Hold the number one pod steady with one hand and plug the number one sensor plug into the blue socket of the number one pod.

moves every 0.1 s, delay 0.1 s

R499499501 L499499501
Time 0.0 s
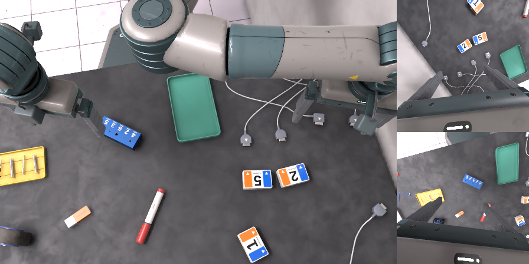C572 R435671306500600500598500482128e362612350 L568674308500600500402500518128e485617326

R499497501 L499497501
R499493501e502496499 L499493501e500496500
R500487501e501489500 L500486501e500489500
R500480502e501483500 L500479502e500483500
R500475502e502479500 L500474502e500478499
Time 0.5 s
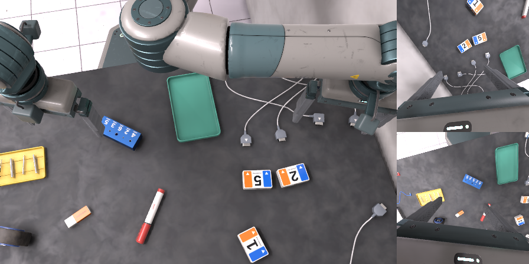C572 R435669306500600500598500482128e362610350 L568672308500600500402500518128e485615326

R500472502e502477499 L499472502e500476500
R499471501e501475499 L499471501e500474500
R499470501e501473499 L499470501e500473500
R499469501e501471500 L499469501e500472499
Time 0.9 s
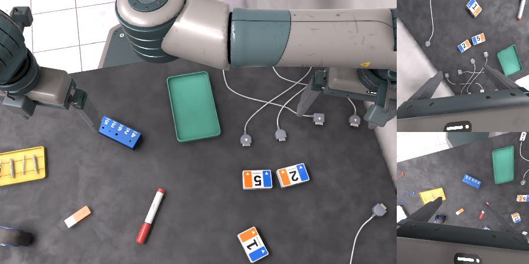C572 R435661306500600500598500482128e363602350 L568664308500600500402500518128e486607326

R499469502e501471500 L500469501e500472499
R499469502e501472500 L500469502e500473499
R500471502e501474499 L500471502e500473500
R500470501e502473499 L499469502e500472500
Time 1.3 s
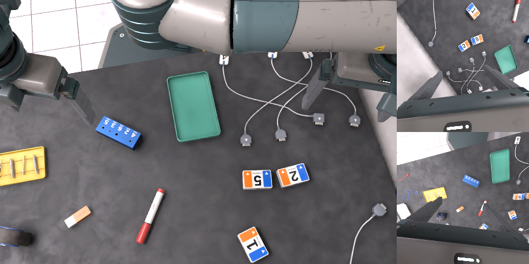C572 R435651306500600500598500482128e362593350 L568654308500600500402500518128e486598326

R500470501e502472499 L499469501e500471500
R499468501e501470500 L499468501e500470500
R499472502e501474500 L499472501e499474500
R499476502e501478500 L499476501e499478499
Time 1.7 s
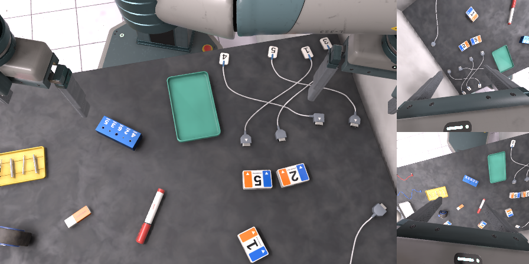C572 R435642306500600500598500482128e363583350 L568644308500600500402500518128e486588326

R499476502e501478499 L499475501e500478500
R499473501e501475499 L500472501e500475500
R499470501e501472499 L500470502e500473500
R500470502e501472499 L500470502e500472500
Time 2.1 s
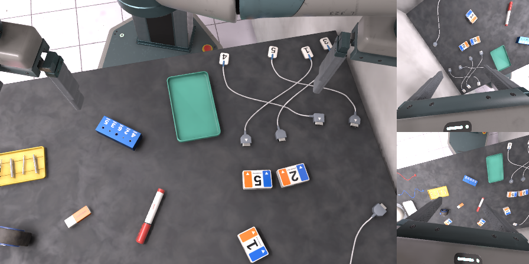C572 R435634306500600500598500482128e362575350 L567636308500600500402500518128e486580326

R500473502e501474499 L500473502e500474500
R500478502e502478499 L499478502e500478500
R499485501 L499485501
hold
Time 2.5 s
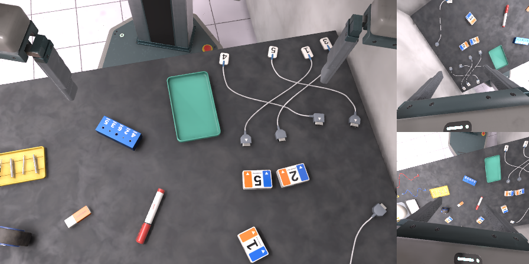C572 R435625306500600500598500482128e362566350 L568628308500600500402500518128e486571326

hold
hold
hold
hold
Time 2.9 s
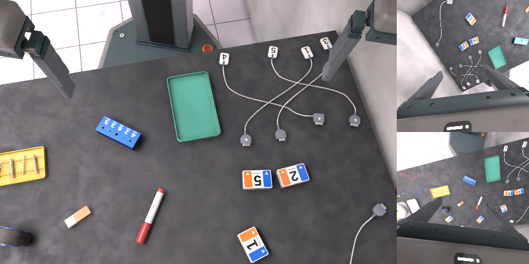C572 R435623306500600500598500482128e362564350 L568626308500600500402500518128e486569326

R503506501501507500500 L495505504499501500500
R506515499503516499494 L490512505497502500492
R510526497505527498500 L482523507496503501500
R513533495506535497491 L476531508494504501487
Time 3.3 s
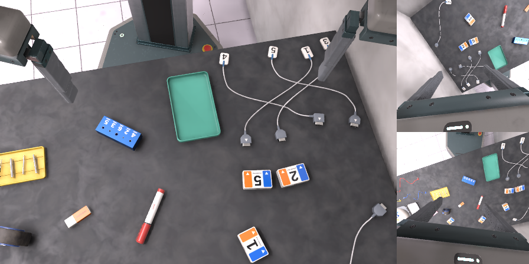C572 R436626306500600502596500472122e363566350 L566629309500600498402500520120e484570326

R516539495507540496500 L471537510493505501500
R517541494506543495496 L469541511493505501494
R518542494506544494500 L468542512493505502500
R519541493505544493496 L468543512493505502495
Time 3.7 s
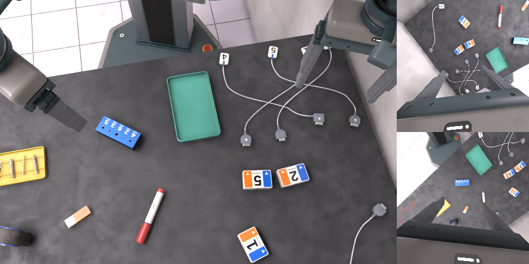C572 R441639303507599508575500433113e367574348 L557641311498600491403500525109e476577329

R519541492504544492500 L468543512493506502500
R519542491503544492496 L468543512493506502494
R519542490503544492500 L467543512493506503500
R519541490502544491496 L468543512492505503494e476521516
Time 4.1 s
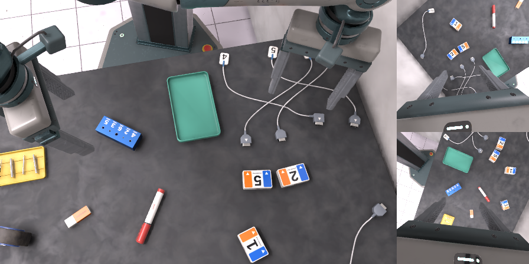C572 R447652300519598507534500406105e368584349 L547655315495599484405500531098e467585334

R518539490500542491500 L470541511493505503500e483494508
R516537490499540492495 L471538511493505502495e488476503
R516537490498539492500 L471537510494505502500e493473500
R516538489498541492496 L469539511494505502494e495482501
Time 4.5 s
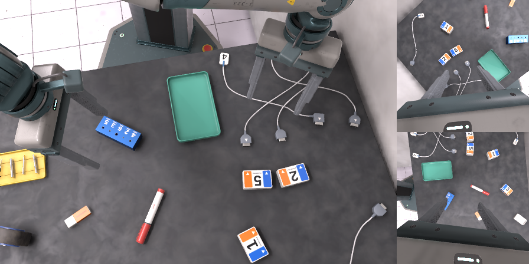C572 R453665296529596496488500401096e367595351 L537669318491597476407500536087e461587337

R516539488497542491500 L468541511494506503500e496493501
R516540487495543491496 L467542512493506503494e497502502
R515541487494544492500 L467543512493506503500e499511503
R516541487493544493496 L467543512493505503495e498515504
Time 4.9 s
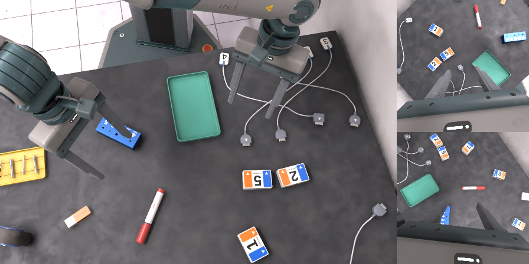C572 R458679292531593479444500417088e367605354 L527683321486594470409500542075e460583337

R515541487493544494500 L467543512493505504500e498519504
R514541487492545494496 L467543512493505504495e499523505
R513540487491545495500 L468542512493506504500e500525505
R512540488491545497496 L469541512494506504496e499526506
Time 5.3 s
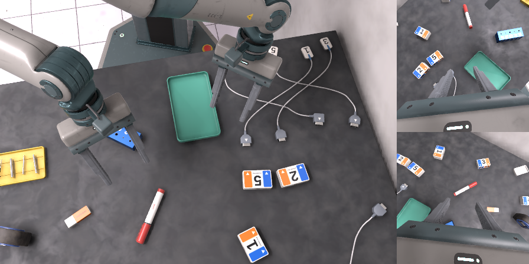C572 R463692287522589459412500453080e374618357 L516697324481591463412500548065e459589339

R510538489491542498500e558535514 L472536511494505503500e499524506
R509535491491539499500e559520508 L476532509495504503500e499522506
R506528493492532500500e554507503 L481525508496503502500e500518505
R504520495494525501500e546497499 L485518506497502502500
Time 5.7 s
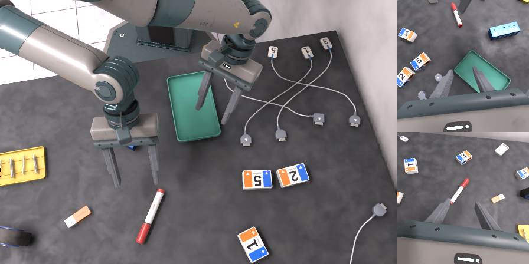C572 R466705284502584446400501497076e391630362 L508709327475588459415500552061e459597341

R502512497496517501500e533495498 L490511505498502501500
Re519496498
R499501500 L497502502
hold
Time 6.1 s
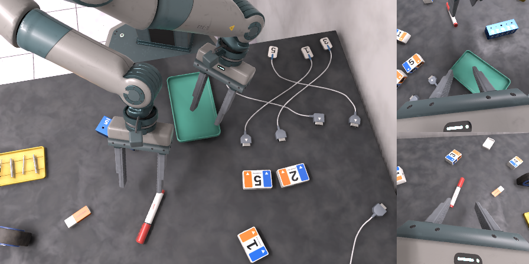C572 R467710282491582443401500516076e402629361 L505713328473587458416500554061e459601342

hold
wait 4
R499498502 L499498502
hold
hold
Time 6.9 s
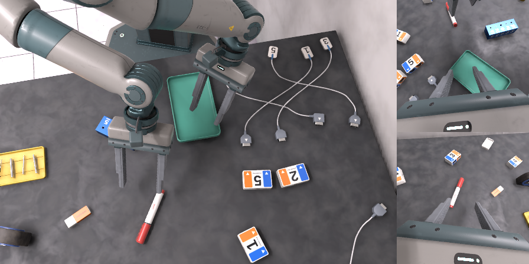C572 R467710282491582443401500516076e403629361 L505713328473587458416500554061e459601342

hold
hold
B502498504
B508493513
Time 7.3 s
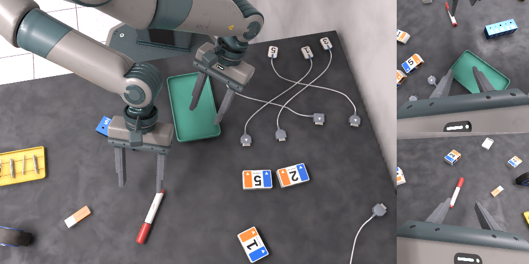C572 R467709282491582443401500516076e403629361 L505713329473587458416500554061e458601342

B516486526
B524479539
B532474550
B538470560
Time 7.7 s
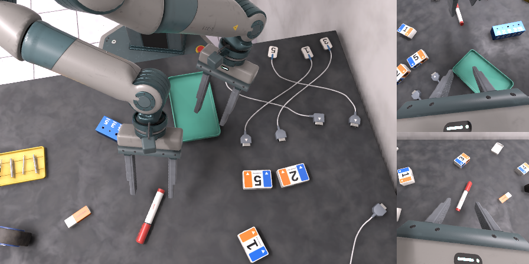C572 R475709277496582443400500507076e403629352 L508713327477587455411500546061e460601337

B542466567
B545464572
B546464574
B546464573
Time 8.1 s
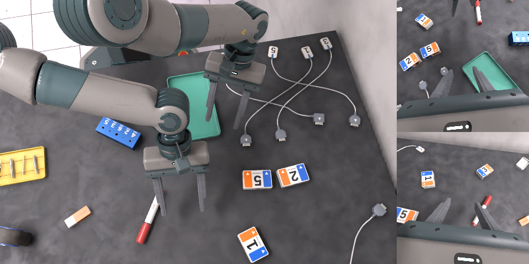C572 R495709268508582443401500486076e409629327 L517713323487587452404501526061e467601324

B544465570
B541467566
B536471558
B530476548
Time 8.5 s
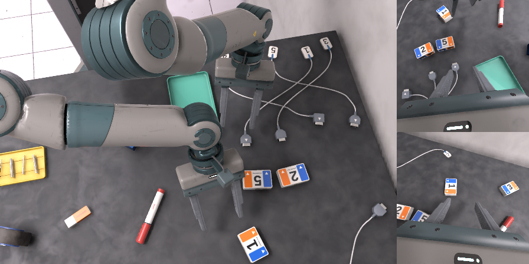C572 R516710263520582446406500465076e420629302 L526713322498587450400501506061e478601312

B523481537
B515487525
B506494512
hold
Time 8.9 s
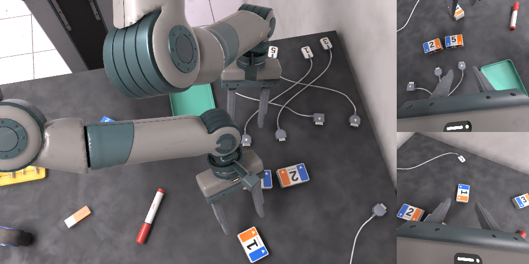C572 R526710262525582449410500456076e428629290 L530713322503587450400501496061e485601307

hold
hold
hold
hold
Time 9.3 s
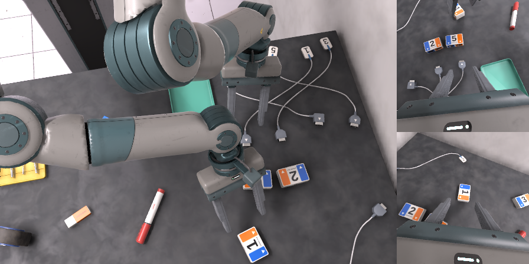C572 R527709263525582448410500456076e429629290 L530713323503587450400500496061e485601307

hold
R499498501
hold
hold
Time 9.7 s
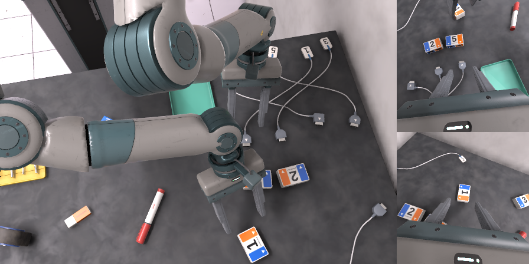C572 R527709263525582448410500456076e429629290 L531713322503587450400500496061e485601307

hold
hold
R501507497500500500488e506497503 L500504497500500500486
R502514493500500500481e511494505 L500509494500500500478
R504519490e515492507 L500513492
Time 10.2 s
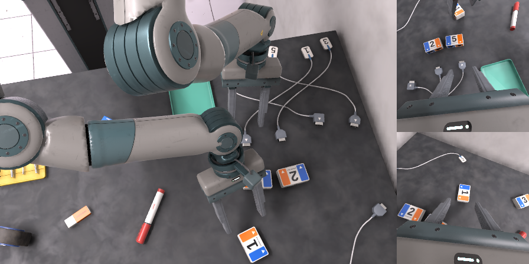C572 R527710262525582448410500456070e429628290 L531713322503587450400500496047e485601307

R504519489e517492509 L500514491
R505517489e516496511 L500514491
R504515489 L500513492
R503513491 L500511493
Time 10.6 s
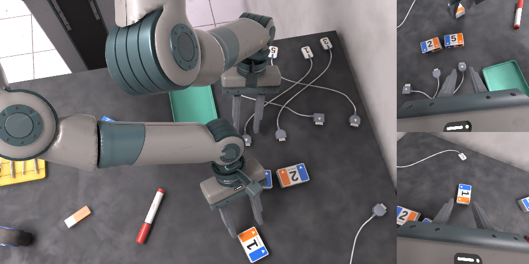C572 R528716259525582448410500456057e434626292 L531718319502587450400500496039e485603307

R502512492500500500497 L500509495500500500497
R501507495500500500497 L499506497500500500497
hold
hold
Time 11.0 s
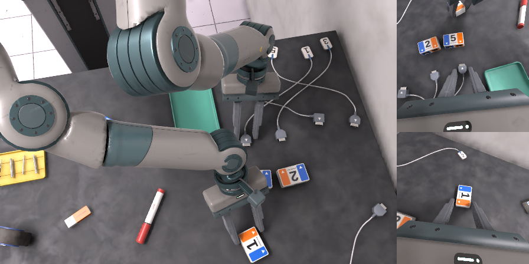C572 R530721256525582449410500456054e437627296 L531721317502587450400500496036e485604308

L499499500
hold
hold
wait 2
R499499500500500499478 L499499501500500500478
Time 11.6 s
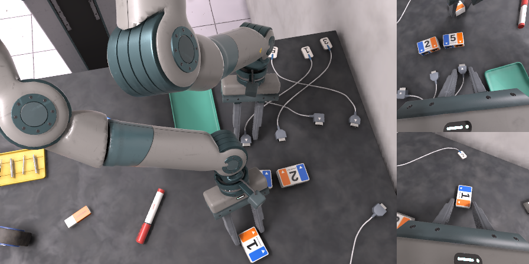C572 R530721256525582449410500456054e437627296 L531722317502587450400500496036e485605308

hold
hold
hold
R498499501
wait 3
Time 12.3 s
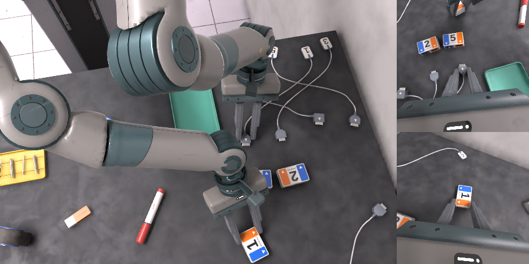C572 R530721256526582448410500456044e436627296 L531722317502587450400500496026e485605308

R499487501 L499495501
R499475503500499500500 L500491501500501500500
R498467511500494500500 L501490503500503500500
R495468523500488500500 L502492505500506500500
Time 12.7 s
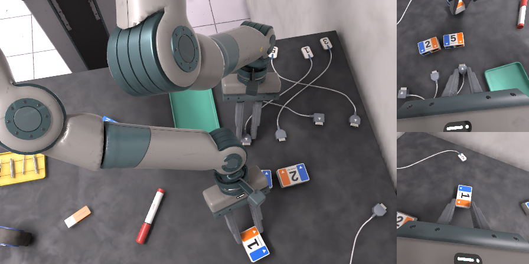C572 R530717256526582449410500456044e435626294 L531720317502587450400500496026e485604308

R492478534500482500500 L504495508500508500500
R492487542500479500500 L505497510500509500500
R492494547500477500500 L506498511499510500500
R492498549500476500500e480497484 L505499511499509500500
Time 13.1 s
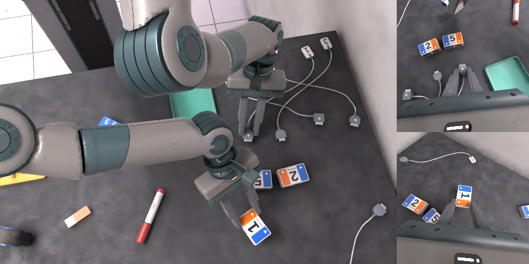C572 R528710266535582454420500440044e428623285 L533719319498587451400500505026e487605308

R491499549500475500500e482496485 L505499510499509500500
R490499548500475500500e484495487 L504499507500508500500
R490499549500475500500e486494488 L503501505500507500500
R490500549501475500500 L502502503
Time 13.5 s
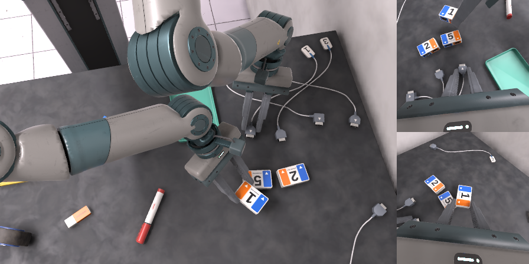C572 R526710282546581465440500420044e421622280 L535719322492587450401500515026e491608310

R490500550501475500500 L500503500500503500500
R490500549501476500500 L499502497
R490500547500477500500e496494494 L499502495
R491503544500478500500e500494496 L498501495
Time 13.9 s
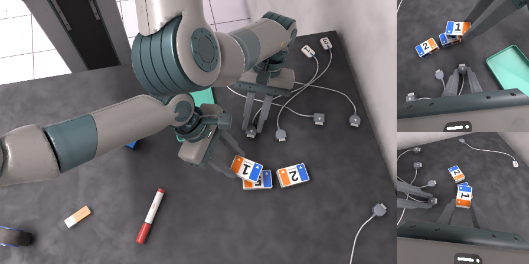C572 R523711297554582479463500407044e418621277 L535720322491587451402500518026e492609310

R493512536500483500500
R495522527 L499499499
R497525518500495500500
R499522510
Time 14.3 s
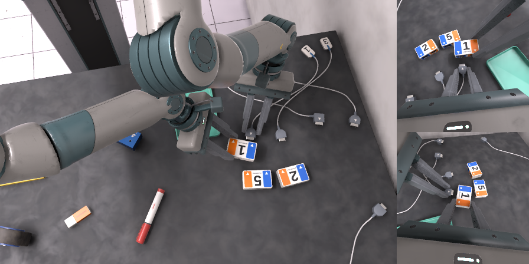C572 R521715308557582489480500402044e417621277 L535720320491587451402500518026e491609310

R499517505500499500500
R499512502
R499507501
hold
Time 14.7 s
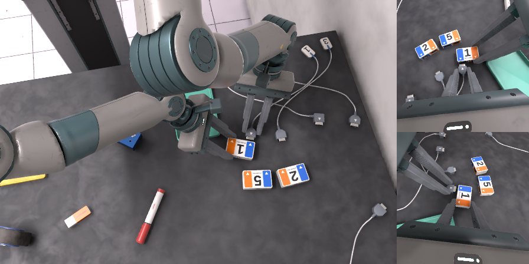C572 R521721310557582489481500402044e417626280 L535720321491587451402500518026e491609310

hold
hold
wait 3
L497499500500499499500
L495499499
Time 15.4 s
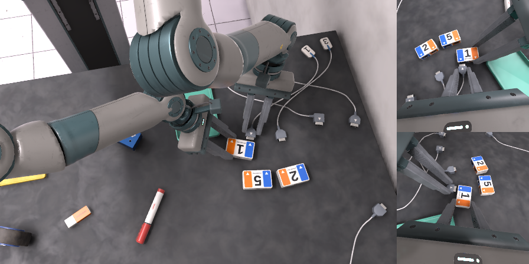C572 R521721310557582489481500402044e417627280 L535720321491587451402500518026e491609310

L494499497
L495499495
L497499493500501500500
L498499492500502500500
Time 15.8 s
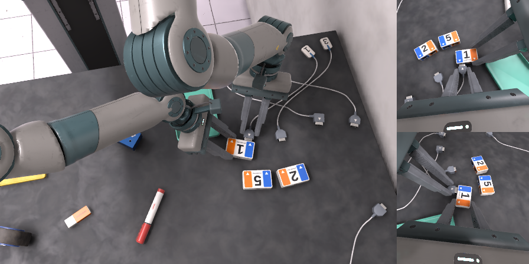C572 R521721310557582489481500402044e417627280 L533720319492587451402501517026e490608310

L498499491499503500500
L497500489498503500500
L497500486497503501500
L496500485496504501500
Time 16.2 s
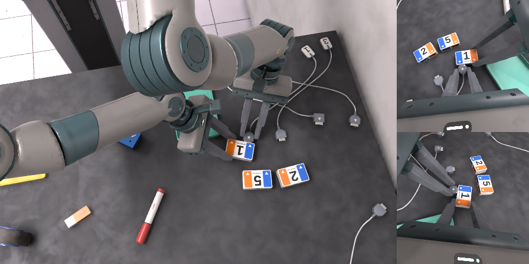C572 R521721309557582488480500402044e417627280 L533720318491587451402501520026e489608309

L496500483496504501500
L496500483496504501500
hold
hold
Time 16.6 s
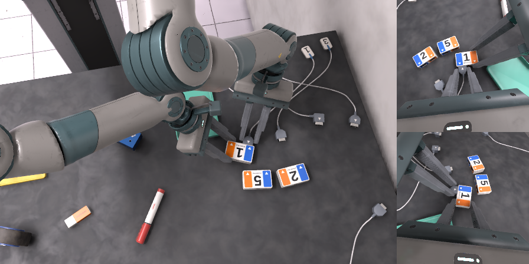C572 R521721308556582486478499403044e417627281 L533721315488586451403500523026e489608309

hold
hold
L498499499499498500500e502498500
L499499506500496499500e502498500
L500499510501495499500
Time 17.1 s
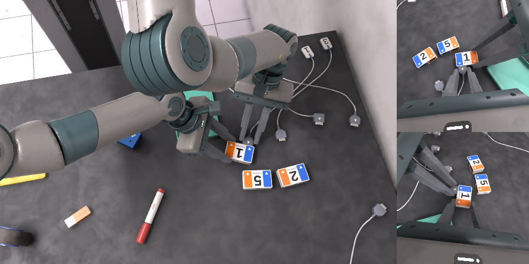C572 R521721308556582486477499403044e417627281 L533721315488586451403500523026e489608309

L500499511
L500499509501498500500
hold
hold
